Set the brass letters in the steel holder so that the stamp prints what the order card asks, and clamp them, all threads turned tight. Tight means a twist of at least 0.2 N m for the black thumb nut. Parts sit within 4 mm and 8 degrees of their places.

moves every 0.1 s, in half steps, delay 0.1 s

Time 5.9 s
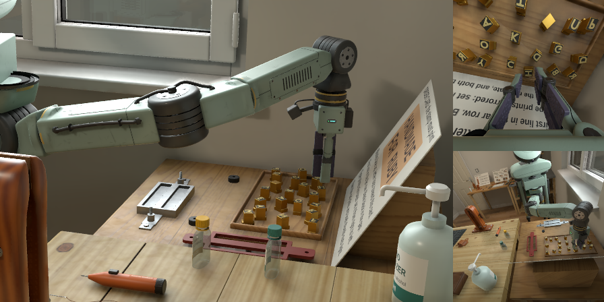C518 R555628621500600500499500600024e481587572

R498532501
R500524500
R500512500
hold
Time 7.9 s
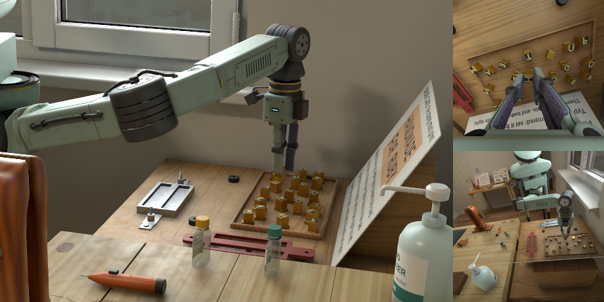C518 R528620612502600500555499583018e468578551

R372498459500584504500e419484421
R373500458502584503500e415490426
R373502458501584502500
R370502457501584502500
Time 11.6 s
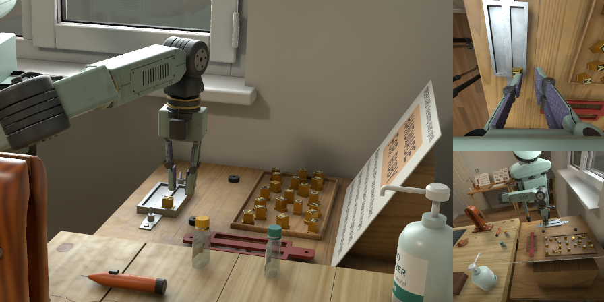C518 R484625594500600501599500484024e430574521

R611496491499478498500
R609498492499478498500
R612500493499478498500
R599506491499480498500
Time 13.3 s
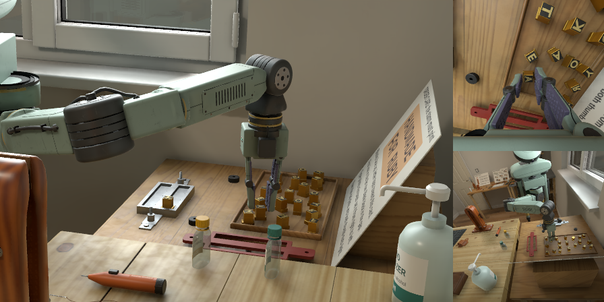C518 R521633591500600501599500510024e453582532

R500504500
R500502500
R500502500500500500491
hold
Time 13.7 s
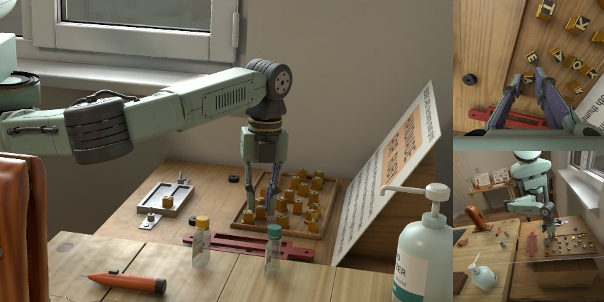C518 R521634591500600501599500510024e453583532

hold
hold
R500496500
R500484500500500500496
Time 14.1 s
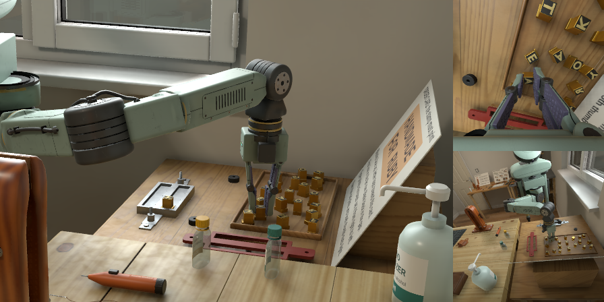C518 R521634591500600501599500510018e453583532

R500468500
R500454500
R496450500
R479456504498504501500
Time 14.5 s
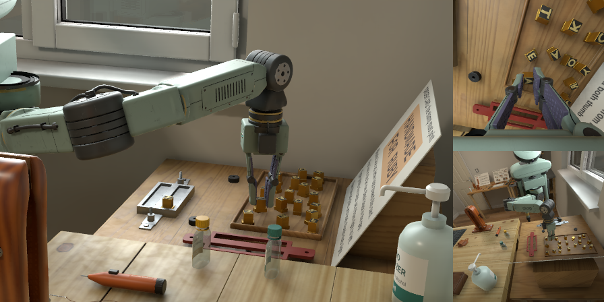C518 R521629591500600501599500510018e453580532

R456470509498510501500
R426480514500516500500
R405488518500520500500
R394494520500522500500
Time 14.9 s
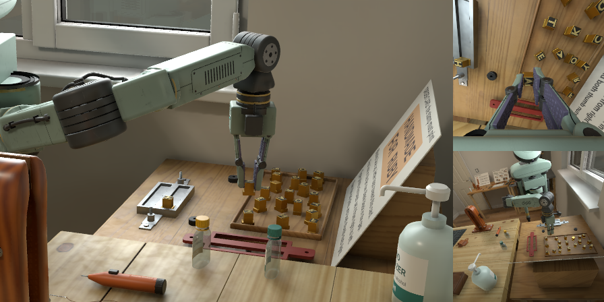C518 R512622593500600500600500504018e448575531

R393498521501522502500
R394500520502522503500
R394502520501522502500
R414510517501518502500
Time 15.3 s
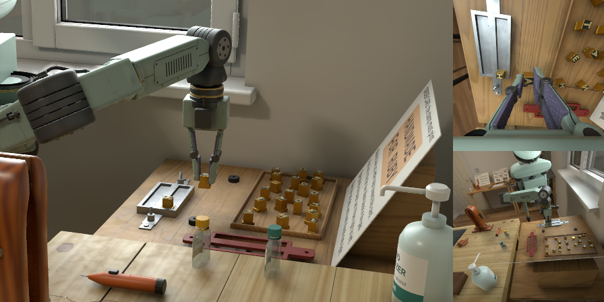C518 R490621597501600500599499488018e437572525

R437518512501514502500
R468518506
R488514503
R498508501
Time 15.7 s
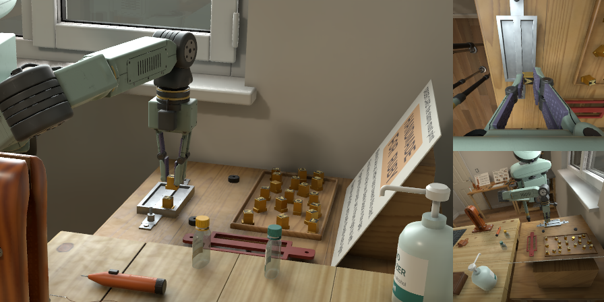C518 R477624600501600500598499478018e430570522

hold
hold
hold
R500510500
R500520500
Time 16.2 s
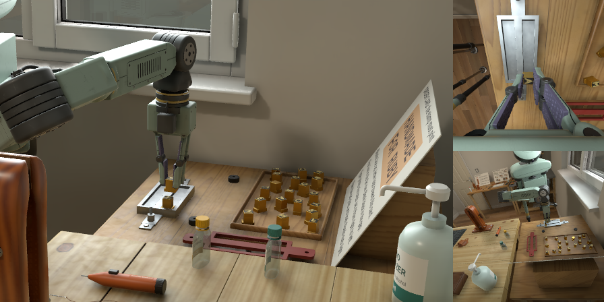C518 R477625600500600500598500478018e430571522

R500528500
R500526500
R500522500
R500518500
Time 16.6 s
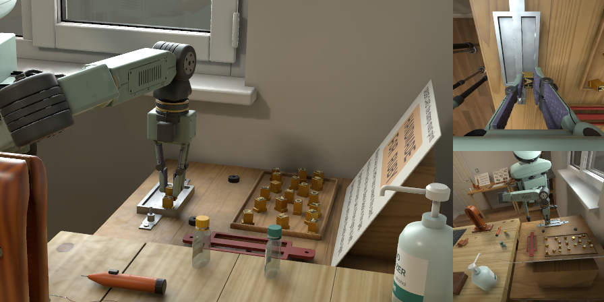C518 R477630600500600500598500478018e431573522

R499514498
R500508496e496496500
hold
R499500498
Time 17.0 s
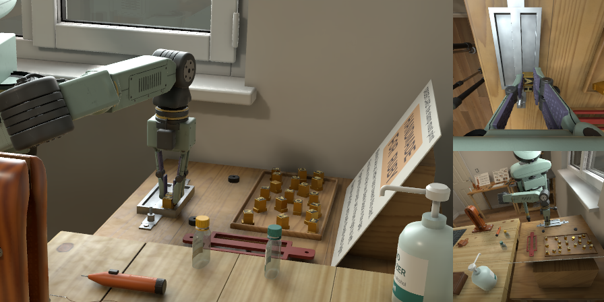C518 R477633599500600500598500478018e431573521

hold
hold
hold
R502500499498500501510
R502500499498500501506
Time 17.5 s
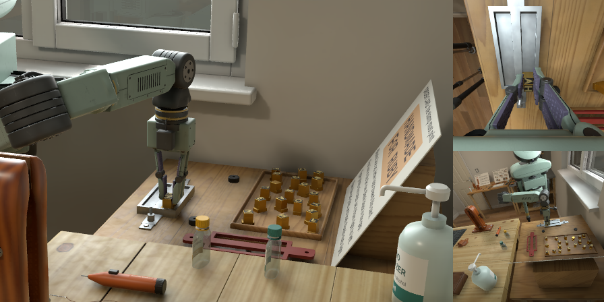C518 R476633599501600500598500478018e430573521

R499500498
hold
hold
R501494502
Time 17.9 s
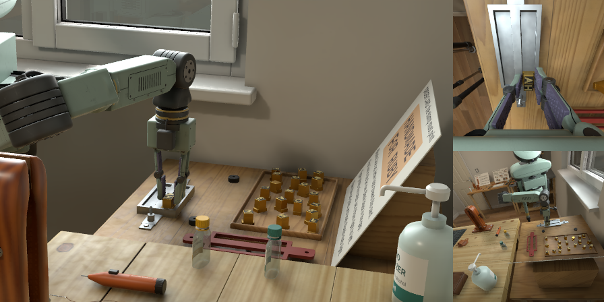C518 R476633599500600500598500478024e431573521

R501486502
R500478500
R503474498
R527474490500490500500
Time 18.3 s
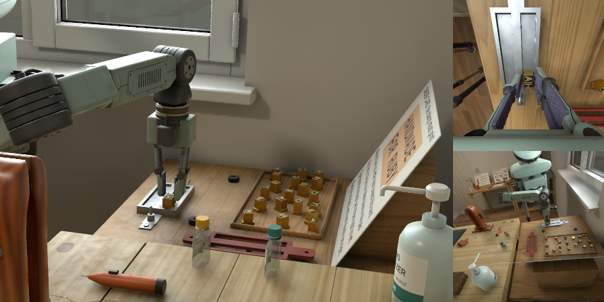C518 R477630599500600500598500478024e430572522

R556476481500476500500
R592484470500462500500
R617488461500452500500
R630494455500446500500
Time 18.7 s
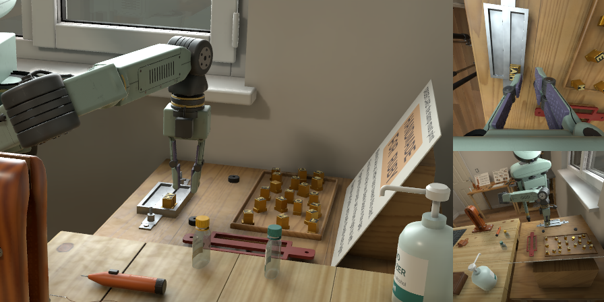C518 R487625596500600500600500493024e434574523

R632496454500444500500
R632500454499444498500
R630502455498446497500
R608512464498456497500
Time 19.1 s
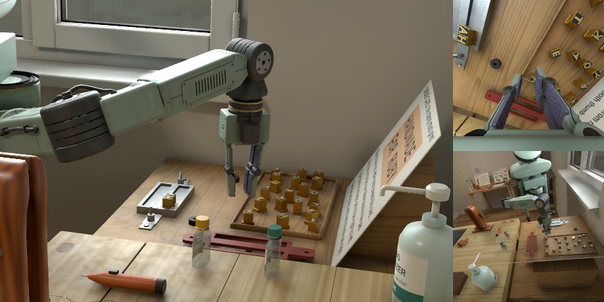C518 R514624586499600501595501532024e448581528

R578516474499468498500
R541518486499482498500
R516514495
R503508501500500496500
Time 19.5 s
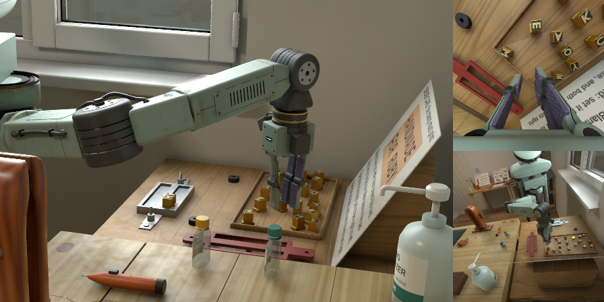C518 R531627580498600500584501554024e456584534

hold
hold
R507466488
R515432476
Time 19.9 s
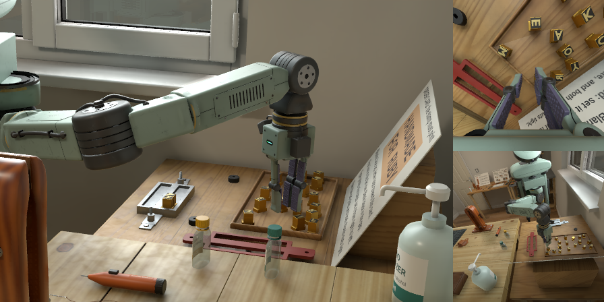C518 R531628581500600500584500554024e456585533

R518414469
R518422472
R513450482
hold
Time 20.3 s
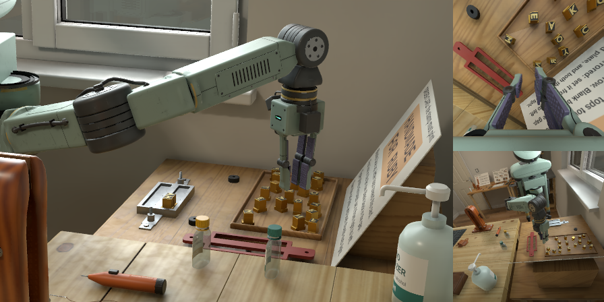C518 R535613575500600500584500554024e457578537

hold
hold
R499500498
hold
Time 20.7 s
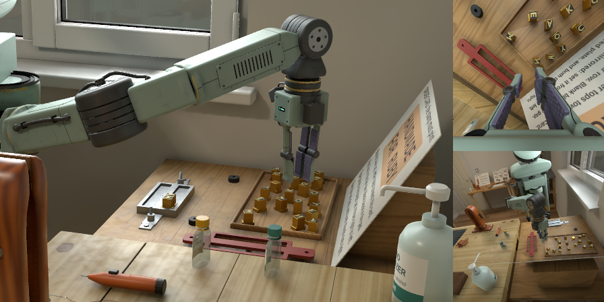C518 R535611574500600500584500554024e457577538

R499500498
R499500498
hold
hold
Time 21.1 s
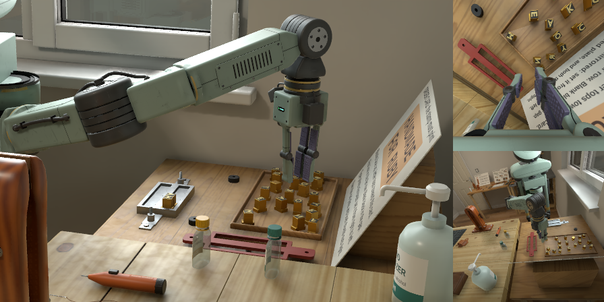C518 R535611574500600500584500554024e457577537

hold
R509512513500488500504
R516528525500476500500
R519556533498472501500
R518576531500472500500
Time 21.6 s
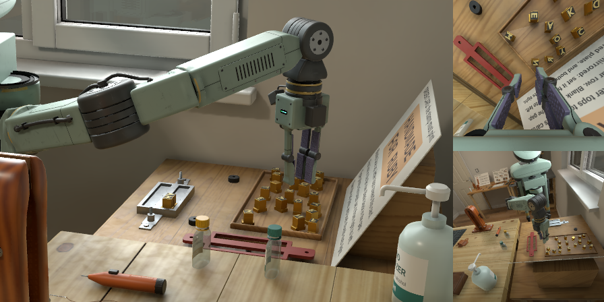C518 R536613576500600500580500560028e459578538

R512574519500482500500
R504556507
R500528500
hold
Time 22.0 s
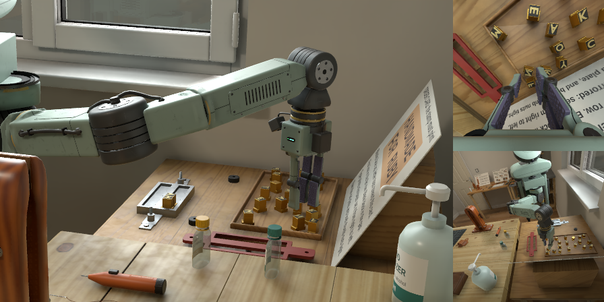C518 R539627580500600500571501570028e461585539

hold
hold
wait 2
R501500502
hold
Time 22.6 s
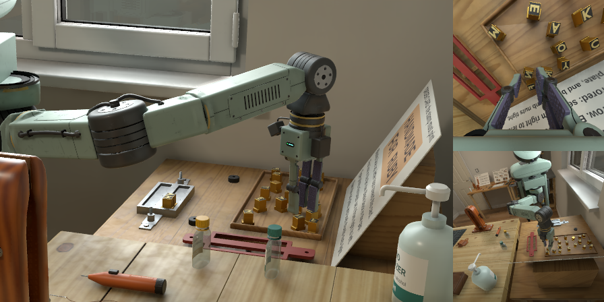C518 R539628580500600500571500570028e461586538

hold
hold
R498508501500496500500
R498518501500492500500
R497524499
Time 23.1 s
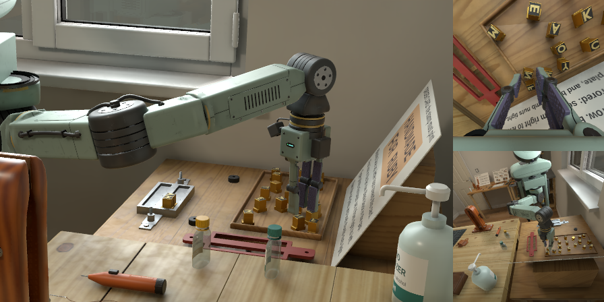C518 R539629581500600500570500571028e461586538

R499526498
R499520498
R500512500
hold
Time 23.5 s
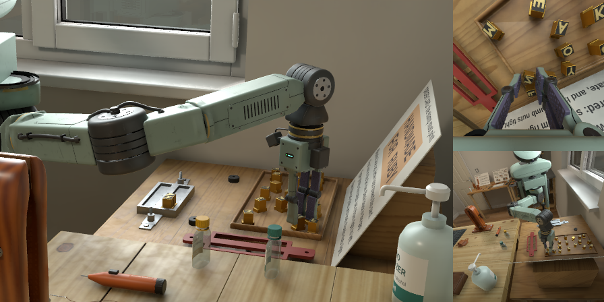C518 R539634581500600500569500573028e461588537

R500500500500500500483
R500500500
hold
hold
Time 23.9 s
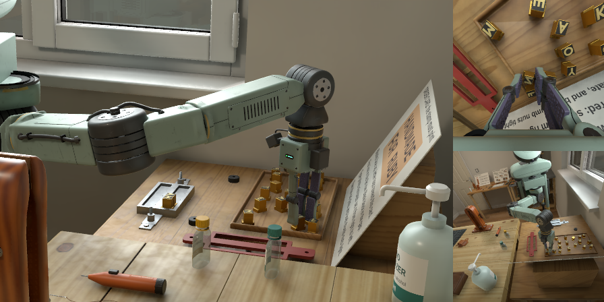C518 R539634581500600500569500573022e461588537

hold
hold
hold
hold
R500498500
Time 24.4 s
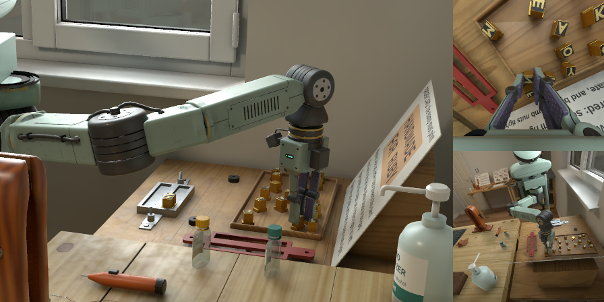C518 R539634581500600500569500573018e461588537

R500486500
R500470500
R500454500
R496448500500502500500
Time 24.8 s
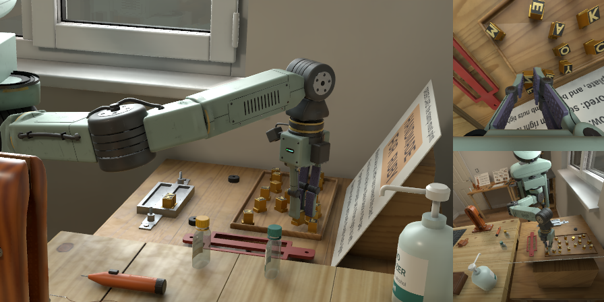C518 R539630581500600500569500573018e461587538

R477456508500510500500
R451470520500524500500
R418484531500540500500
R394488539500550500500
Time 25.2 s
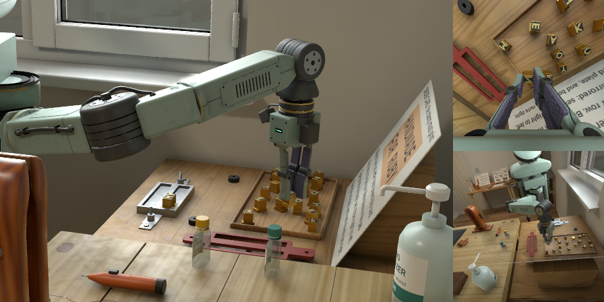C518 R532622583500600500577500564018e459582537

R382492542501556502500
R379494544501558502500
R383498544502558503500
R382500545502558503500
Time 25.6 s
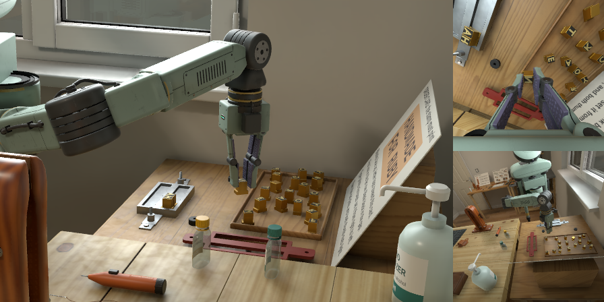C518 R508621592501600499595499530018e447578529

R380502546501558502500
R382504545501556502500
R404510535501546502500e474494488
R431516525502534503500e491514489
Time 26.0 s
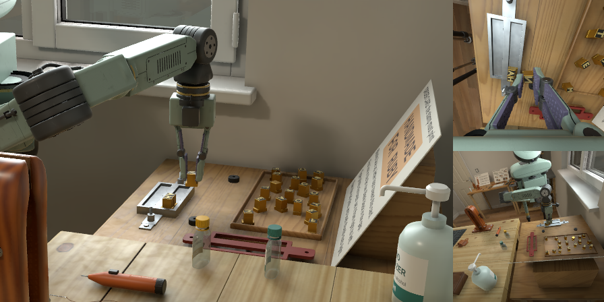C518 R484621601501600499600499490018e437571525

R464518514502520503500e498514494
R487514506e501508497
hold
hold
